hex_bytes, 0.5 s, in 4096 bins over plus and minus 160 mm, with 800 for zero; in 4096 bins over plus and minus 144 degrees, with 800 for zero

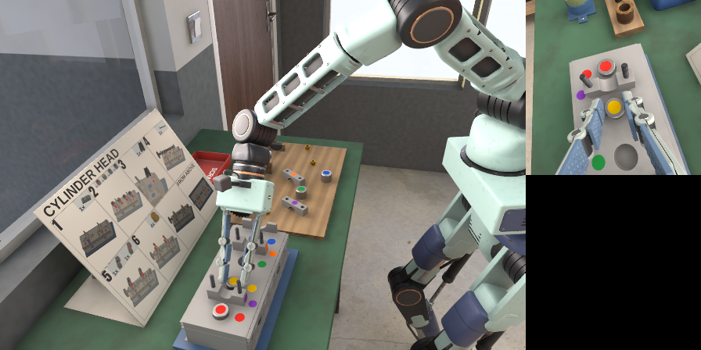R -88 593 547, -18 78 -60, -96 0 29, 28. Base. Camera 688, -3 56 83, 100 6 0

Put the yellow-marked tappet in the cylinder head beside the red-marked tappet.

8008008008037FD802AFB800800800
